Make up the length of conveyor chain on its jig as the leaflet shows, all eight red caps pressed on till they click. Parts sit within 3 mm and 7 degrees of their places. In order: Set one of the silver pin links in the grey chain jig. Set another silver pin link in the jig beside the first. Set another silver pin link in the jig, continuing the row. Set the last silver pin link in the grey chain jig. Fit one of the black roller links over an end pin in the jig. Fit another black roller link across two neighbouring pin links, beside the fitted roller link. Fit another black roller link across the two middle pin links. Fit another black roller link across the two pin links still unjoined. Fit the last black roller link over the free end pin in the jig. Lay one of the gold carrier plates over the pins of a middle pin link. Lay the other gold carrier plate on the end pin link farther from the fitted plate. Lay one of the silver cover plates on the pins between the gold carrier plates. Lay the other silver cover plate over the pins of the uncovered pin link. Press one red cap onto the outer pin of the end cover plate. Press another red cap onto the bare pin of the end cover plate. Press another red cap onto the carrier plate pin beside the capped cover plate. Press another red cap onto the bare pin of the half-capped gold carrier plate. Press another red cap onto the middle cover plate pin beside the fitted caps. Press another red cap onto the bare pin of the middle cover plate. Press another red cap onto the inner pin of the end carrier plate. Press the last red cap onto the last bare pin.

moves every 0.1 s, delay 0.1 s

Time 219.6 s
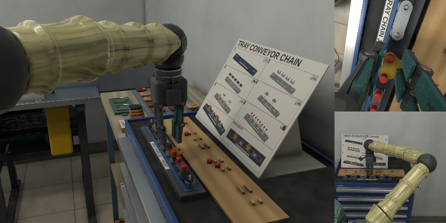C521 R501591449501600501596499528027e447523343

R504500532
R505500540e516496535
R506499546e518497540
R507501547e517497543
R506503542500499500500e514498539
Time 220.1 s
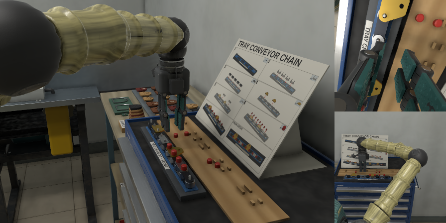C521 R504589467500600501596499528027e454520359

R504505534e511501531
R503507524e508502521
R502508514e506504512
R501505506e503503504
Re500501500
